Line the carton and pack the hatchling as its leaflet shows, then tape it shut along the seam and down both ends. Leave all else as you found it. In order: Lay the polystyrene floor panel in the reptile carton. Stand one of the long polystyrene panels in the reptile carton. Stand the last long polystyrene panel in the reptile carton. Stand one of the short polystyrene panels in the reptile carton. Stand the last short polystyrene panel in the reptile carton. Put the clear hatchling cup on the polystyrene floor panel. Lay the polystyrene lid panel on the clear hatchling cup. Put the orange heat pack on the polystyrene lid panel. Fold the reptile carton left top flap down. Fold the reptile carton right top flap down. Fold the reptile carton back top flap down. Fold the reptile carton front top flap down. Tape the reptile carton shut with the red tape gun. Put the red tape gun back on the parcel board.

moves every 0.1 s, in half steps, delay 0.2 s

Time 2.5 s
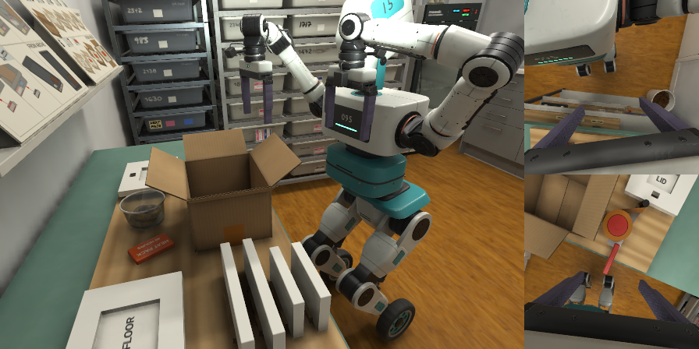C526 R493569493500600500451500587128e513515564 L555571456500600500549500413128e610520407

hold
R500496500 L500496500
R500486500e500486500 L500486500e500486500
R500474500e500472500 L500474500e500472500
R500462500e500462500 L500464500e500462500
R500454500e501460498 L500454500e499458502
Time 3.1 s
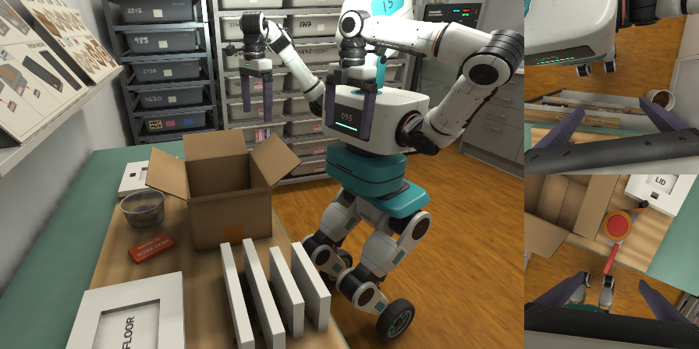C526 R493566493500600500451500587128e513512564 L555568456500600500549500413128e610517407

R500450500e501458498 L500450500e499458502
R500454500e501458498 L500452500e499458502
R500458500e501458498 L500458500e500458500
R500460500e500458500 L500460500e500460500
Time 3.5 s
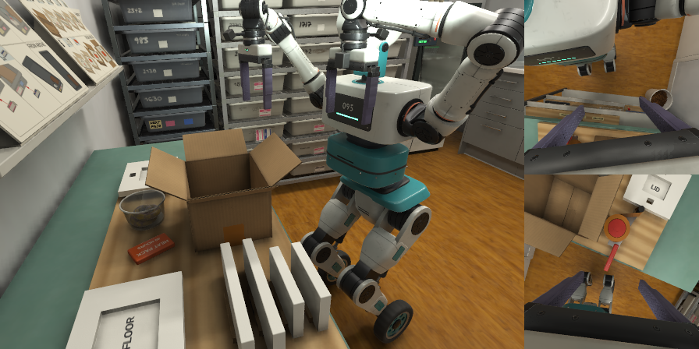C526 R493555493500600500451500587128e514503563 L555558456500600500549500413128e610508408

R500460500e500460500 L500460500e500460500
R500462500e500460500 L500462500e500460500
R500460500e500460500 L500460500e500460500
R500460500e500460500 L500460500e500460500
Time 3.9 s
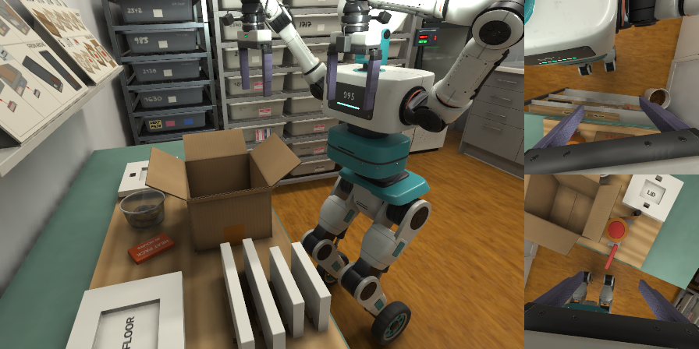C526 R493546493500600500451500587128e514494563 L555549456500600500549500413128e610499408

R500462500e499460502 L500462500e500460500
R500462500e500460500 L500462500e500460500
R500462500e500460500 L500460500e500460500
R500462500e500460500 L500462500e501460498
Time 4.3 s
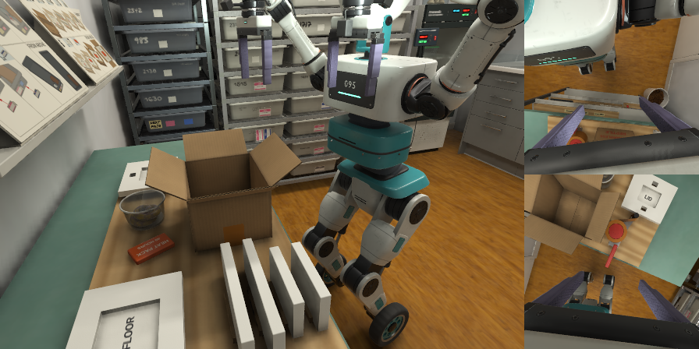C526 R493538493500600500451500587128e514485563 L555540456500600500549500413128e610490408

R500468500e497460503 L500468500e501462498
R500478500e497470503 L500480500e499470496
hold
hold
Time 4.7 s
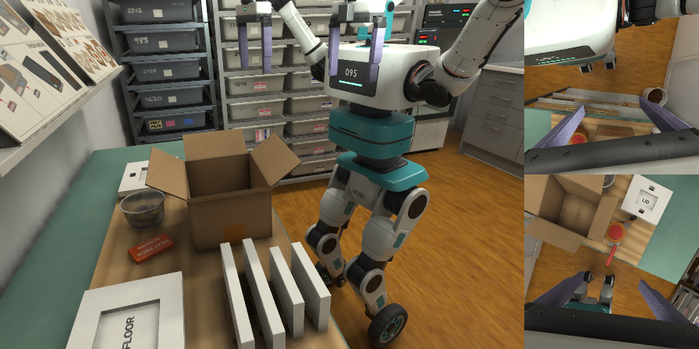C526 R493531493500600500451500587128e513477564 L555533456500600500549500413128e610482407

hold
hold
hold
L500498500
R500500500
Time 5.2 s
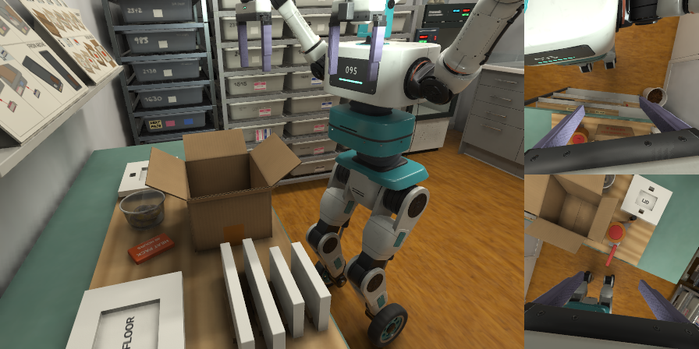C526 R493531493500600500451500587128e513477564 L555533456500600500549500413128e610482407

R503504499499502497500
R503508497498502495500e487510506
R503510497496504494500e478518509
R506512496494506492500e472524514
R508514494491508489500e469528517
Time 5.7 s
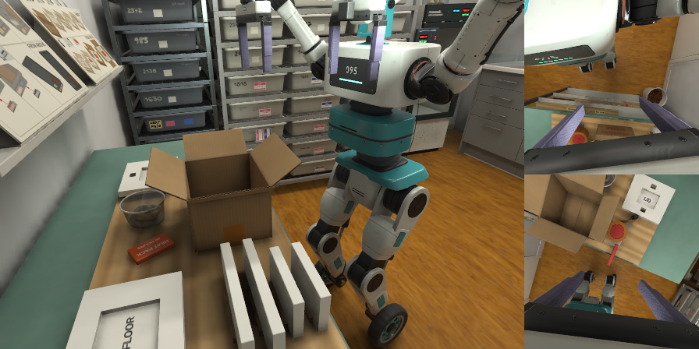C526 R493532492503600498453503588128e511479565 L555533456500600500549500413128e610482407

R508516494490510486500e466532520
R508518496488512485500e462540523
R507516498489514483500e459548526
R504514499487516483500e458554530
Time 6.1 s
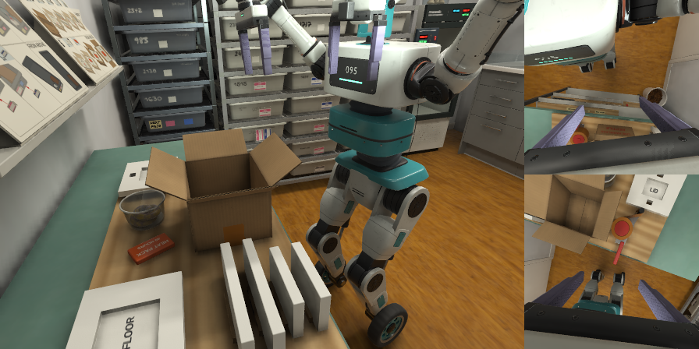C526 R495536491512599490460514591128e503486569 L555533456500600500549500413128e610482407

R502514501485520482500e460560537
R498512506484526480500e462566542
R492508510482530477500e467572548
R484506516482534477500e472576552
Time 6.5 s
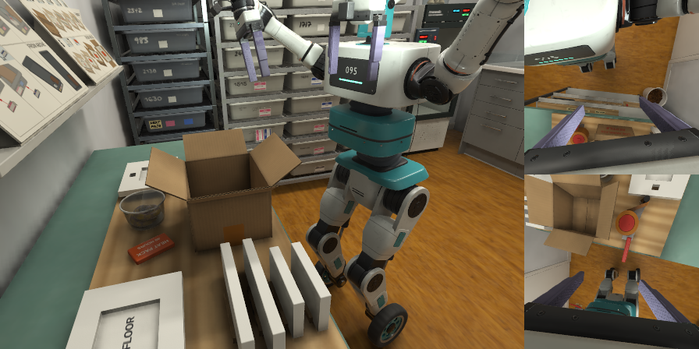C526 R496539491523594476478529593128e495499577 L555533456500600500549500413128e610482407

R478504522484538478500e481576557
R471504530484542478500e489578562
R464504538484548478500e498582567
R458504549486552478500e509580571
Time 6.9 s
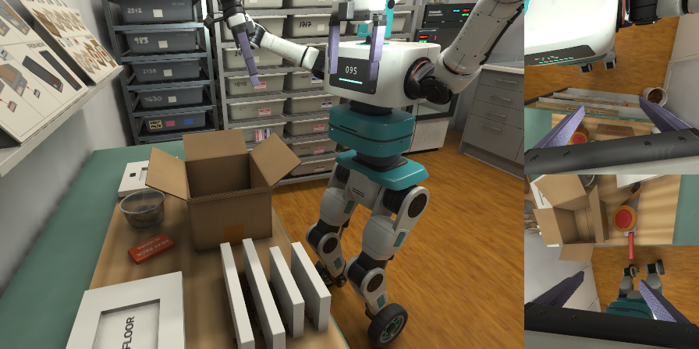C526 R491540496528586457511542590128e490516590 L555533456500600500549500413128e610482407

R453504558488556479500e521572573
R447504568490560480500e535562577
R446506579491564482500e544554576
R447506587494564485500e554542578
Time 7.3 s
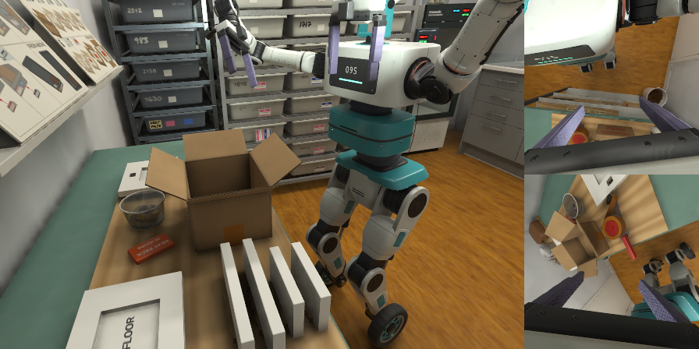C526 R480541509518577438554545571128e495532606 L555533456500600500549500413128e610482407

R450506597498562489500e561526574
R459508602502554494500e568512568 Le499502502
R469510602507542498500e570498562
R479512598511528504500
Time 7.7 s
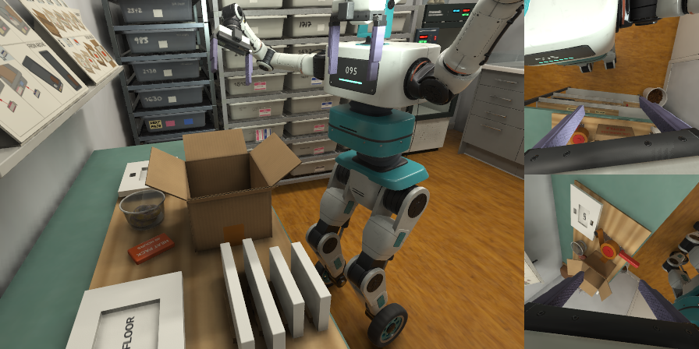C526 R470542530494574433583541538128e509539623 L555533456500600500549500413128e610482407

R491514594516514508500e566476542
R502516587523500512500e562464534 Le501496498
R509514579527486514500e555452523
R515512575532476513500e552440516
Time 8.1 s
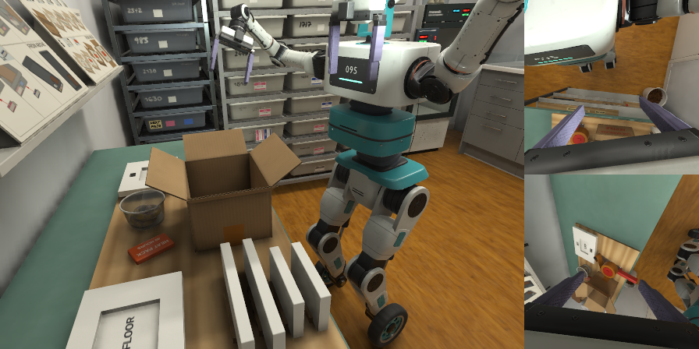C526 R467545550481580443585542531128e524533633 L555533456500600500549500413128e610481407

R518504563530472512500e544436507
R519498549528468510500e536434500
R521496539529466508500e529432491
R520492528529464508500e524432485
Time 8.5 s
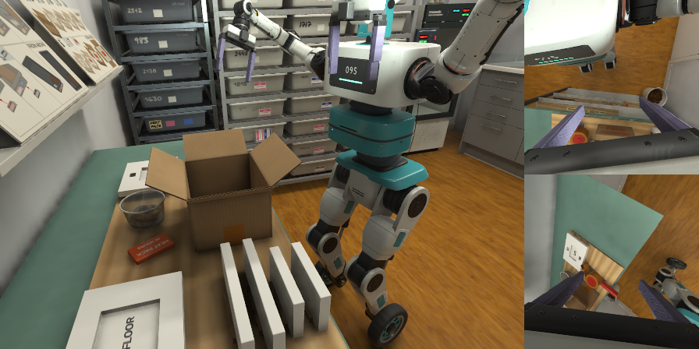C526 R471546564483589458572540557128e534520635 L555533456500600500549500413128e610482407

R519490517528464505500e516432478
R518490510527464503500e509434474
R516490503525462502500e504440470
R514490496523464501500e501444466
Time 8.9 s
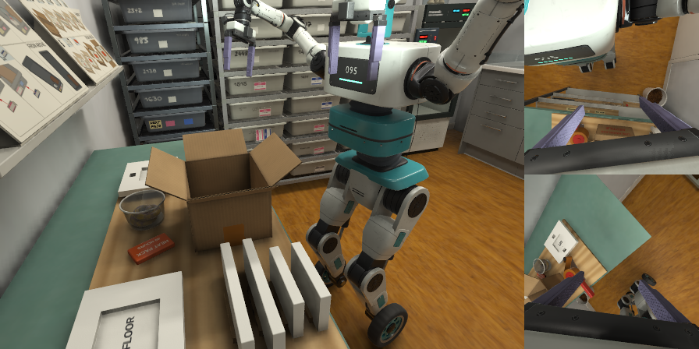C526 R475544568489596474551528581128e538505630 L555533456500600500549500413128e610482407

R511492491520466498500e497450465
R513494487518466498500e495456466
R511496487516470497500e494462468
R509498486514472496500e491468470
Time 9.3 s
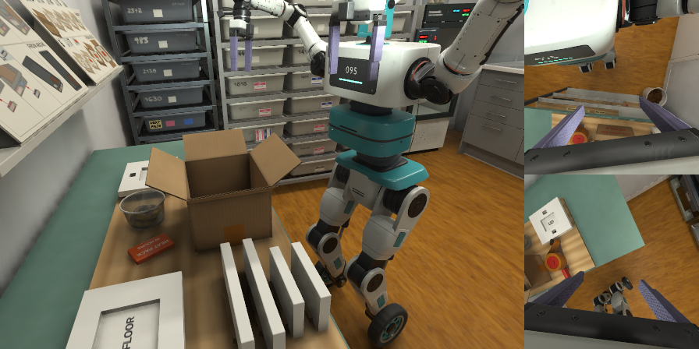C526 R478542567494599488527513596128e537493622 L555533456500600500549500413128e610482407

R507498486511476498500e493474472
R507498486510480497500e493478477
R506500489508484496500e494482481
R504500493505488498500e494488485
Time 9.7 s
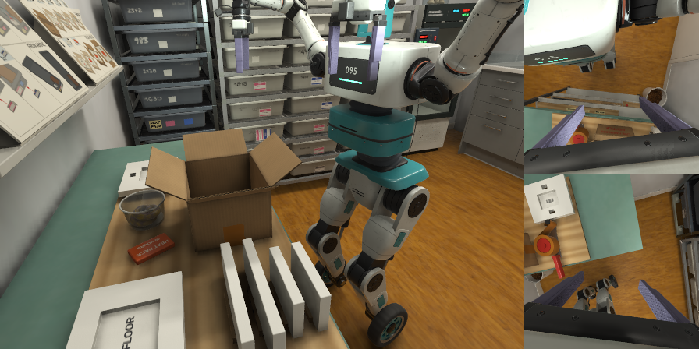C526 R480542563498600497508503600128e535487616 L555533456500600500549500413128e610482407

R502500494503492499500e497494490
R501500496501496498500
R501500498500498500500
hold
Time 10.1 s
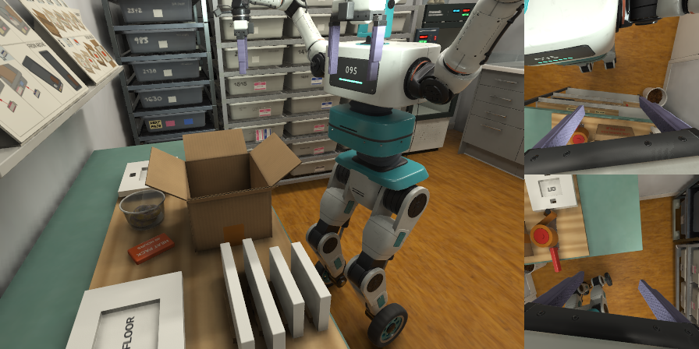C526 R480542562500600500502500600128e534485613 L555533456500600500549500413128e610482407

hold
hold
B500500504
B500500512
B500500523
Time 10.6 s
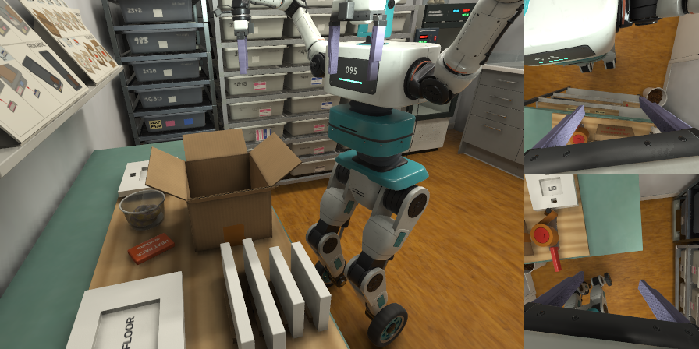C526 R480542562500600500501500600128e534485613 L555533456500600500549500413128e611482407

B500500534
L501500498 B500500543
R501500498 B500500551
B500500559
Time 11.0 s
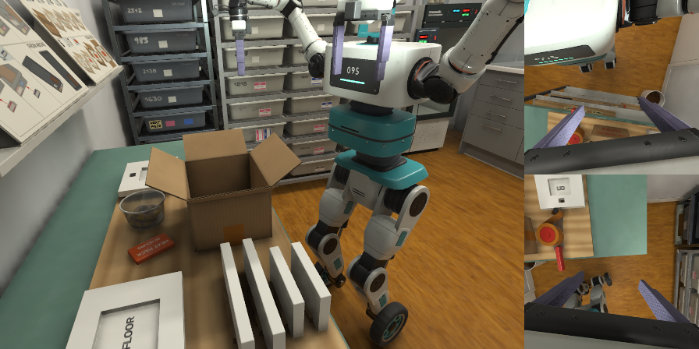C526 R477542552500600500493500600128e525485607 L561533452500600500556500417128e621482409

R499500497 B500500566
B500500571
L502500501 B500500574
L502500501 B500500577
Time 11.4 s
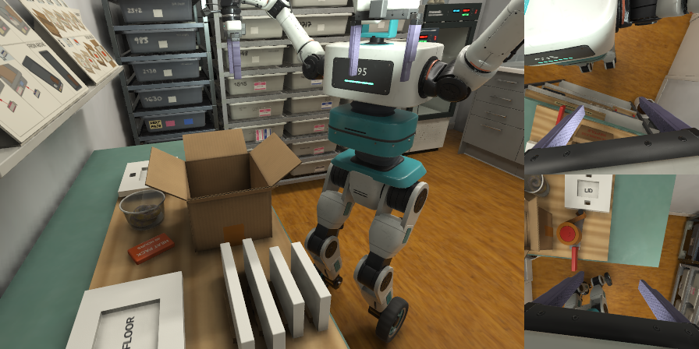C526 R473542528500600500475500597128e509485590 L573533446500600500570500429128e642482415

B500500579
B500500579
B500500577
B500500574
